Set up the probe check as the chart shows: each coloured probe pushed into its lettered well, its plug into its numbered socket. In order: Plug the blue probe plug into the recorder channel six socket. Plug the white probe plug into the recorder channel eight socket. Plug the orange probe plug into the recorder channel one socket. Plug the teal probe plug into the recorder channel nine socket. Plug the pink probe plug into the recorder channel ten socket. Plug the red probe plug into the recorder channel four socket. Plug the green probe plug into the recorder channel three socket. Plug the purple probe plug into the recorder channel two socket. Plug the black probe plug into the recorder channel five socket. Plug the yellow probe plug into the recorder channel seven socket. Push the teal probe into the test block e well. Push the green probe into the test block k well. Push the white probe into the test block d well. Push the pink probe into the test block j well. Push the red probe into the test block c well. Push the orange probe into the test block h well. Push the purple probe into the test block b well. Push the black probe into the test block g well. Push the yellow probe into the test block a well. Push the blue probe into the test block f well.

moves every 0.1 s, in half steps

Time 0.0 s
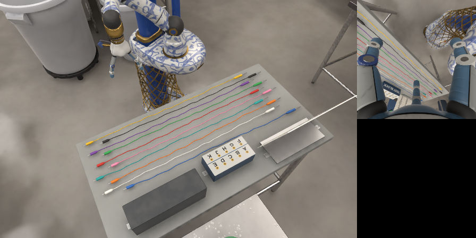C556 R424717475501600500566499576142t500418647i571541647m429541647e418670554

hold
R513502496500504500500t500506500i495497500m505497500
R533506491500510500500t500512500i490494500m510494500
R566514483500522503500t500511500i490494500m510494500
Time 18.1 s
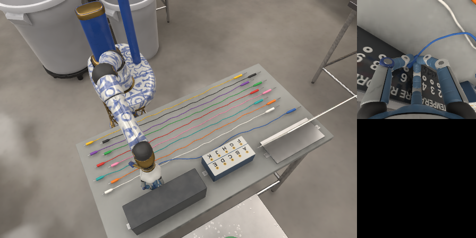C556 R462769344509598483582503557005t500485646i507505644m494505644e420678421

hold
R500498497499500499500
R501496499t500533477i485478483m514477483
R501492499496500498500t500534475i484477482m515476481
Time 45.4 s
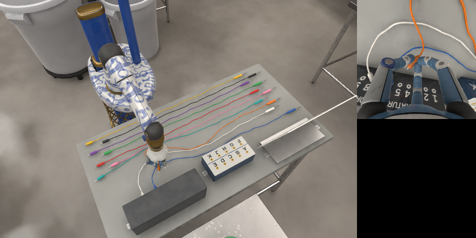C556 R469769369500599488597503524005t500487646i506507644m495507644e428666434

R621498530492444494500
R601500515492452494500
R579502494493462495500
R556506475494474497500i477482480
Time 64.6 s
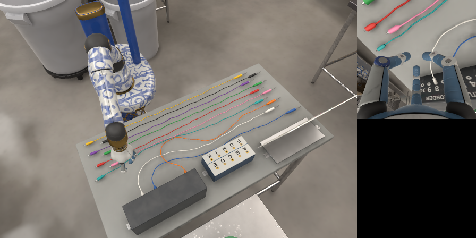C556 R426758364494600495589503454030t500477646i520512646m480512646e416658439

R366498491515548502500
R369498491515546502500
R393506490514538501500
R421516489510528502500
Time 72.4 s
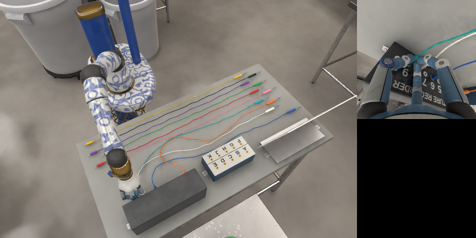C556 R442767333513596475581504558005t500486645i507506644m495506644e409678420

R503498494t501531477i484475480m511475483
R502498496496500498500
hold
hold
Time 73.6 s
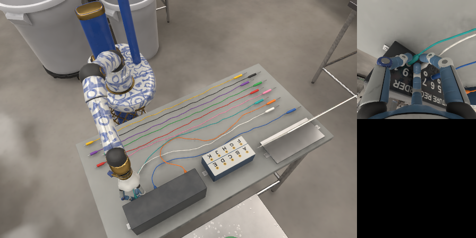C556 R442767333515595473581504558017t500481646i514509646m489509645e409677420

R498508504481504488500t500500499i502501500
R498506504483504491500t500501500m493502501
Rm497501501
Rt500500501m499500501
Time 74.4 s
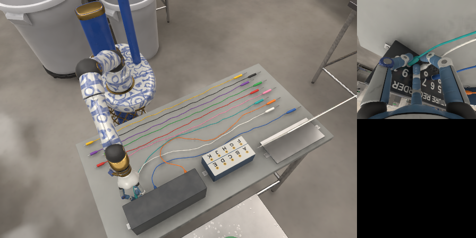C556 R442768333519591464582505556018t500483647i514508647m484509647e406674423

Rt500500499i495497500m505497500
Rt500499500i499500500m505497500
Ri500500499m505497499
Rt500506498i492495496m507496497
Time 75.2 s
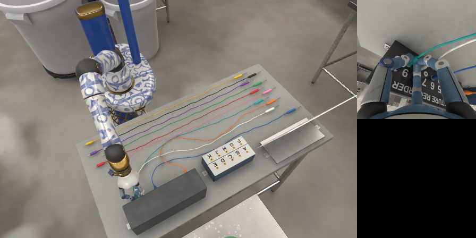C556 R442768333519591464582505556006t500484646i506507644m494505644e406674423

R503496497
R506496495i482483485m517485486
R510496490t500527483i479481481m519483483
R512498486t500529481i476479477m522481479
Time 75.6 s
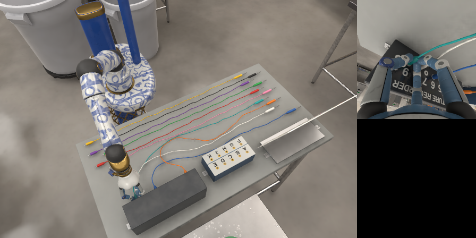C556 R443768332519592464583505556005t500484646i506506644m495505644e407674422

R510498485t500532478i473477473m524480476
R510498485
Rt500531479
Ri474477474m523479477
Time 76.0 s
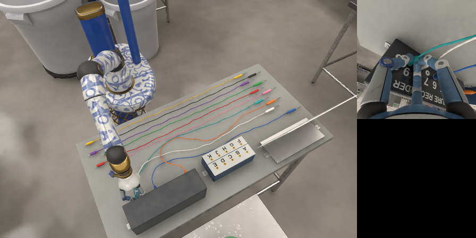C556 R443768331518592465583505556005t500484646i506506644m495505643e407675422

hold
R506496495t500525485i478484482m518483484
R503496497t500509496i492493495m506494495
R499498501497498497500t500499500i500500501m499500500
R497498506t500499500i501500500m499501500
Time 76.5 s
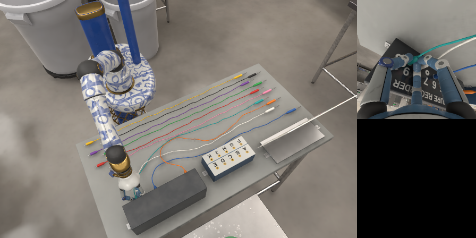C556 R443768331519591464582505556007t500482647i507507645m494505644e407675422

R494498508496500498500t500499499i501501499m499501499
Rt500499499i502501499m499501499
R497498503500500500500t500497499i503501499m498502499
Ri503501500
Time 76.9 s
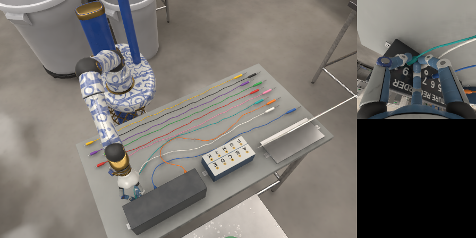C556 R443767332520591462582505556012t500480646i509508644m492507643e406673423

R500500500t500499500i505502501m494503501
Rt500501501i506502502m493502503
Ri506501502m493502503
R498496504m495501502
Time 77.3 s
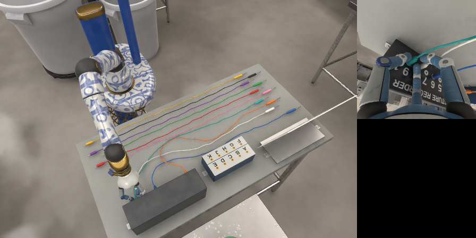C556 R443768332520591463582505556021t500479647i514510646m486509646e406673423

R489478518501504499500i503500501
R479460536503512500500
R473458547508526500500
R473468550514540501500t500498499i503502500m497501500
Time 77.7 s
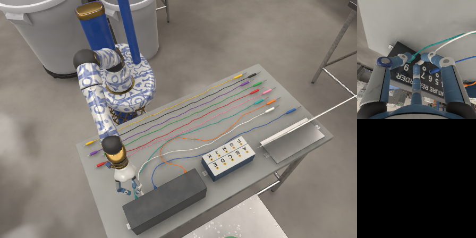C556 R439762338518591463586504551023t500480647i517510646m483510646e405666429

R471480546517550501500t500497500m497502500
R472488543518554499500
R472496543520554501500
R470498541520556501500
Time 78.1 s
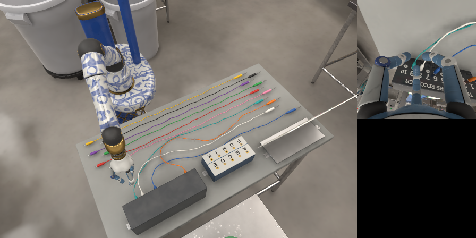C556 R433759348505595470599499514029t500477647i520511646m481512646e411660436

R470498541520556501500
R472498543520556501500
R469498546520556501500
R467498547518556499500
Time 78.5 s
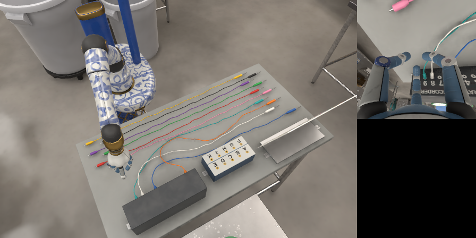C556 R426758358497599483596499473030t500477647i520511646m480512646e414658438

R463496551518556499500
R460498557520556501500
R458498558520556501500
R458498555518554499500
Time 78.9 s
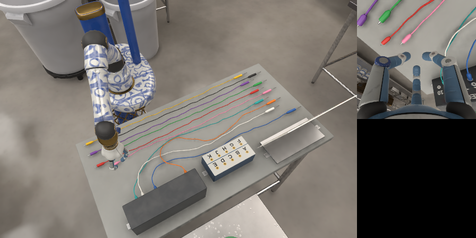C556 R418758370494600498578504437030t500477647i520511646m480512646e414656441

R463506545517546501500
R469514531514538501500
R477526510508522500500
R483534497
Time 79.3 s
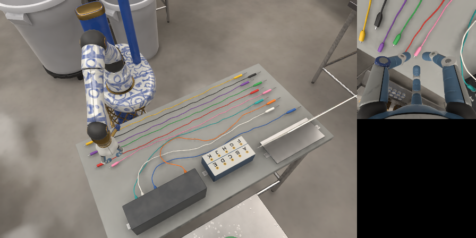C556 R412761377495600509558510419030t500477647i520511646m480512646e412656441

R492526494
hold
R500500500500500500500
R500498500
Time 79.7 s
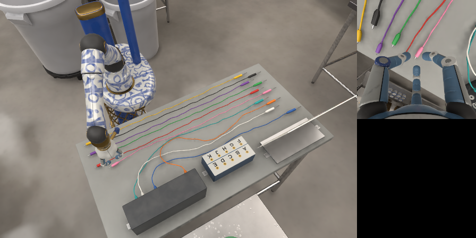C556 R411764376495599509558510419030t500477647i520511646m480512646e412658438

R500502500500498500500
R506520497500492500500
R509540495500486500500
R510548493500482500500
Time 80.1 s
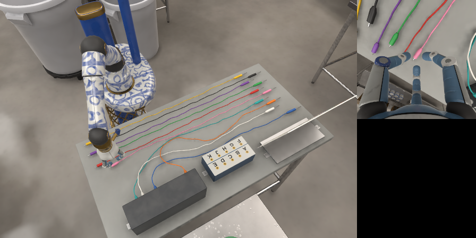C556 R412768375494599509562511422030t500477647i520511646m480512646e413660436

R507544496500484500500
R506536500
R503530500t500502500i499499500m502499500
R500522500t500505498i495497498m504497498
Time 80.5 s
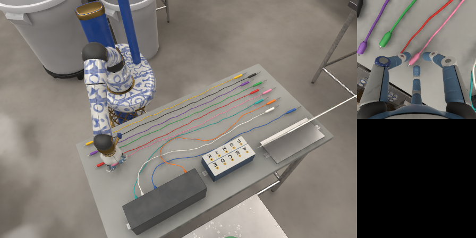C556 R413776375494599509567511427029t500477647i520511646m480512646e413663432

R500514500t500503500i499499500m501499500
R499508501t500505500i497498500m503498500
R500506503i498499501m502499501
Rt500505500i497498501
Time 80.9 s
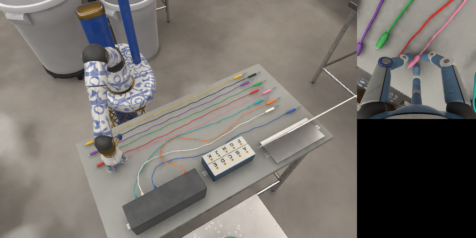C556 R413778375494599509567511427022t500482647i517510646m483510646e413664432

Ri497498501m503498501
R499504501i497498501
Rt500499500i500501500m501500500
Rt500511495i488493493m511494494
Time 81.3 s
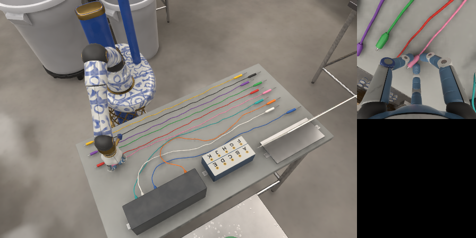C556 R413778375494599508567510427017t500484647i514508647m486508647e413664432

Rt500520489i477487484m522487485
Rt500526484i470483477m528483478
Ri476484481m523484482
Rm520484483
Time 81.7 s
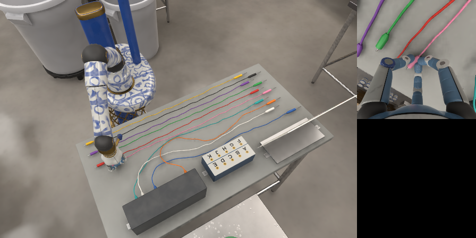C556 R413779375494599509567510427006t500487646i506508643m495508643e413664431

Rt500524486
hold
hold
R502476496499492499500
R505454490496480498500
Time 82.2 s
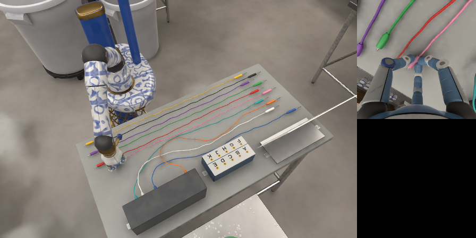C556 R413777375494599508569510428006t500488645i506508643m495508643e413664432

R509454481494466497500
R514468471493456498500
R520484460493448498500
R524492456492446497500
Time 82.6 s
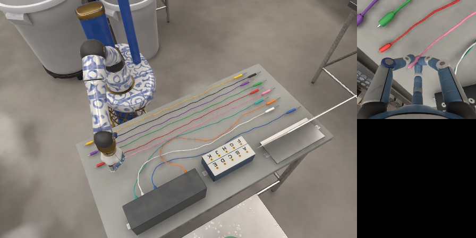C556 R415770369494600502587506451006t500488645i506508643m495508643e412662434

R526496451492444497500
R525496450492444497500
R526496451490442495500
R525496450490444495500
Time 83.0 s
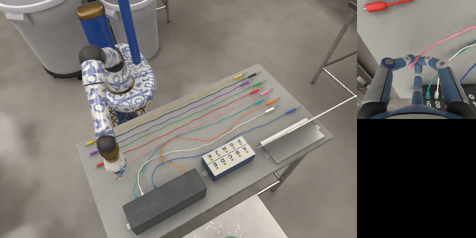C556 R420769360496600495599503485006t500488645i506508643m495508643e410665430

R525496450489444497500
R525498450489444497500
R525498450490444495500
R523500449492446497500
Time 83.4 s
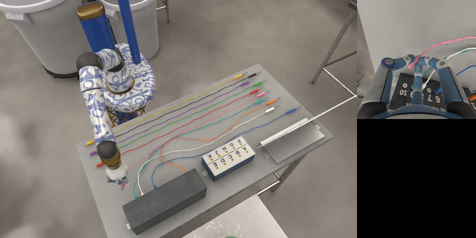C556 R426768348503599487595501531006t500488645i506508643m495508643e407670426

R525500450492456497500
R523502454493468498500
R523504457494478497500
R524506458496486498500
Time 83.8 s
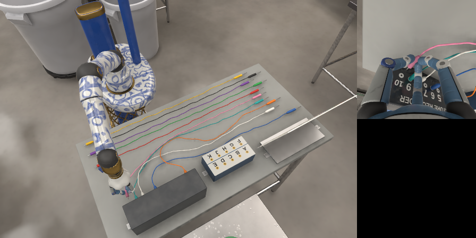C556 R431769338508599485584502554006t500488645i506508643m495508643e406678420

R517506471497492500500
R509502486
hold
hold
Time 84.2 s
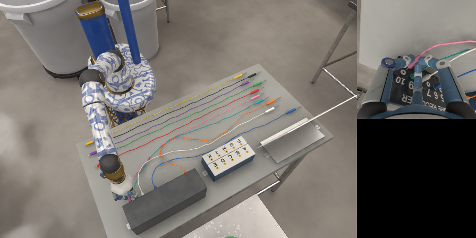C556 R433770334508598484582502557006t500488645i506508643m495508643e408682417

hold
R502496490499498499500
R502496482
R505500482500498500500
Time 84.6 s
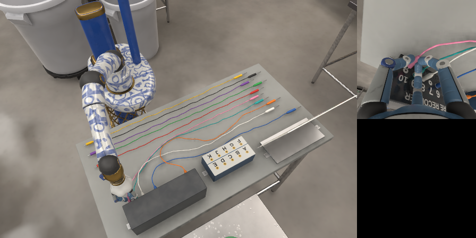C556 R434769332509598484581502558006t500488645i506508643m495508643e408684416

R508504488
R507500490497500500500t500523486m520483482
R505498493496500498500
R503496494
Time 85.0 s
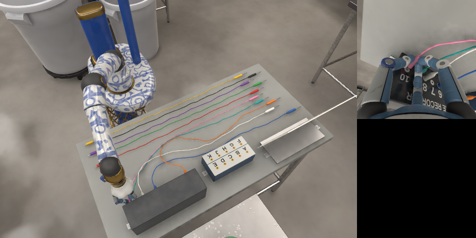C556 R435769330509598483581503558006t500488645i506508644m495508643e409685415

hold
hold
hold
R503492497496500498500t500525484i475481476m522482479
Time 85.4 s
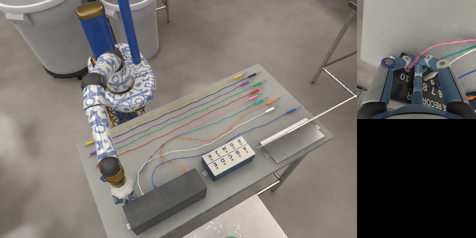C556 R435769330509598483581503559006t500488645i506508644m496508643e409685415

R501488499494500497500t500527482i473480473m524480476
R503486497493500495500i472479473
R503488494490500495500t500528481m524480475
R503490494490500495500
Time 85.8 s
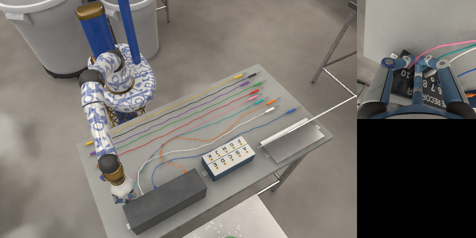C556 R435768329511597478581503558005t500488645i506508643m496509643e407682417

R502492493493500495500i473480474
R503494492494500497500
R505498493
hold
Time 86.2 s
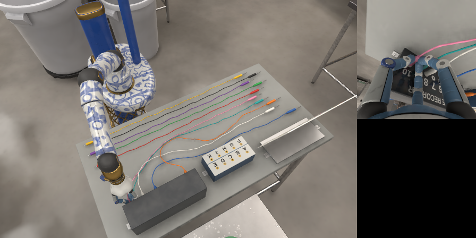C556 R435767329513596475581504558005t500488645i507508644m497509643e406681418

R503498497
hold
hold
R501500499t500521487i478484481m519485482
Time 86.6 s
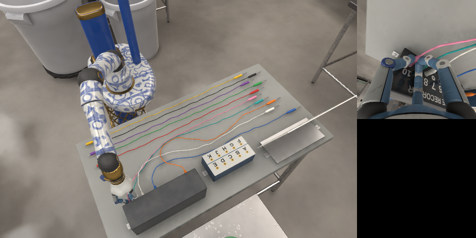C556 R435767329513596475581504558005t500488645i506508644m496509643e406681418

Rt500508496i492494495m507494495
R501500499499500499500t500499500i501500500m499500500
Rt500499500i501500500m499501500
Rt500498500i501501500m499501500
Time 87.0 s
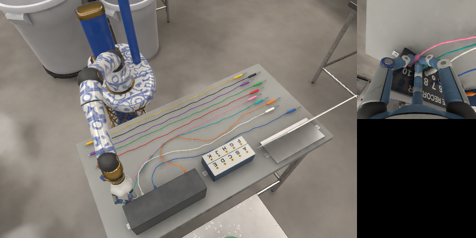C556 R435767328514596475581504558009t500486645i509510644m495509643e406681418

Rt500498500i501501500m499502500
Rt500496500i502501500m497502500
Rm497502500
Rt500498500m497502500
R501500499497500500500m496502500
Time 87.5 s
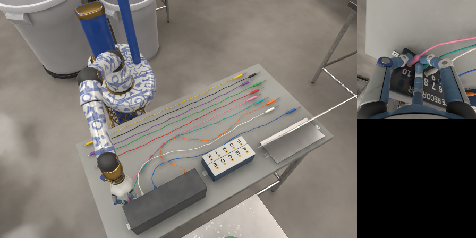C556 R435767329514596475581504558014t500483645i510511644m494511643e406681418

R503506500488502492500t500501500
R504510502479504486500
R503506503485504490500
Rm500499501
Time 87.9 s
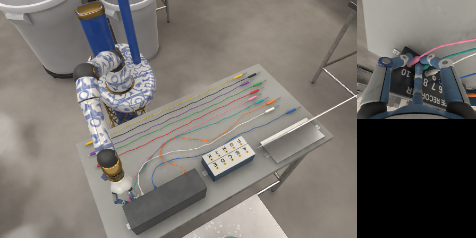C556 R436768328519591464582505556015t500483646i511511644m491512643e403677421

Rm501500501
Rt500498501i504498502m493498504
Ri502496502m496496503
Ri501497502m498496503
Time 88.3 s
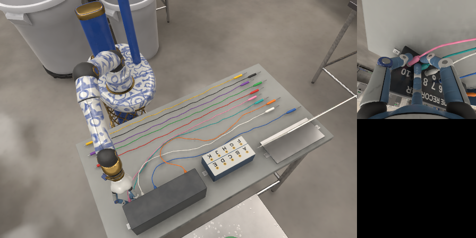C556 R436768328519591464583505556017t500482646i512510645m488510645e403677421

Ri498497501m502497501
Ri496497500m504497500
Ri495497500m505497500
Ri500500499m505497500
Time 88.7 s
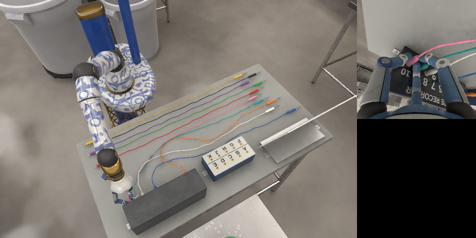C556 R436768329519591464583504556014t500481647i511507647m489506647e403677421

Rt500506498i492495496m507496496
Rt500518491i479487485m520488485
Rt500528483i468481472m530482472
Rt500531480i468480469m528480471
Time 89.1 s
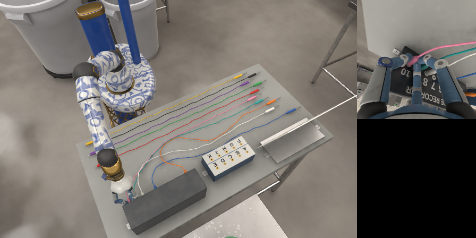C556 R436768329519591464583505556006t500482646i506505645m495505644e403677421

R501498499i470480471m527481473
R504496499i471480472m526481474
R507494496m526481475
R510494490
